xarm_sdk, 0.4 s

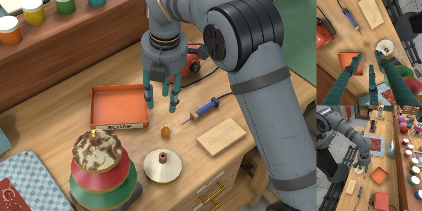R 595 -218 172, 0 0 -100, -99 -15 0, 48. Camera 142 171 890, 48 -40 -78, -63 -78 1
arm.set_servo_cartesian([594.5, -218.0, 171.9, -179.8, 0.0, -81.4])
arm.set_gripper_position(322)

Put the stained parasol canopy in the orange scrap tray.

arm.set_servo_cartesian([582.6, -164.5, 257.9, -180.4, 0.0, -75.8])
